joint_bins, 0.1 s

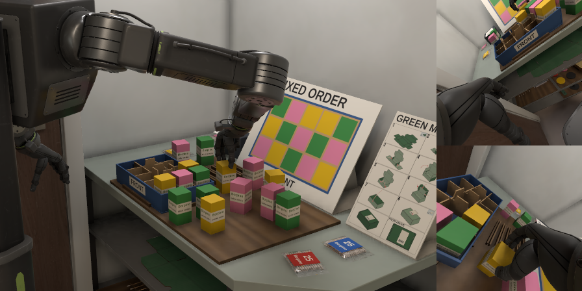R joints 69 53 -98 89 94 -31 -27, 529 -204 95, 0 0 -100, 57 82 0, 44, tips 13 11 105, 20 67 105, 5 67 105, -8 34 55, -18 33 50. L joints -45 9 -9 140 0 -62 1, 240 156 54, -8 0 -100, -98 21 8, 81, tips 13 10 103, 18 -89 104, 3 -90 105, -11 -90 102, -24 -88 86. Torso joints 798. Base. Camera -823 -977 678, 81 48 -33, 51 -86 0

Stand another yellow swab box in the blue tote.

128 128 128 128 128 128 128 113 128 129 128 128 127 128 128 127 128 128 128 128 128 128 128 128 128 128 128 128 128 128 255 128 128 128 128 128 128 128 128 128 128 128 128 128 128 128 128 128 128 128
